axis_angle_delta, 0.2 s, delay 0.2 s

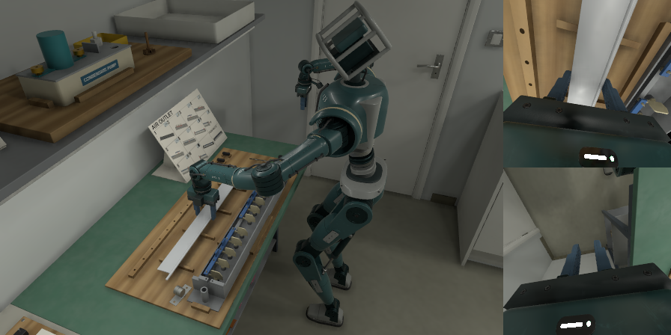R 314 -393 969, 0 -1 -100, 1 100 -1, 26. L 466 434 872, 1 1 -100, -100 0 -1, 57. Base. Camera -115 1328 1828, 32 -75 -58, -93 -37 -3

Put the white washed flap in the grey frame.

right position: 0.0 0.0 0.0
left position: -1.5 0.0 6.4; rotation: -0.03 0.01 -1.00 13.9; gripper: 4.7
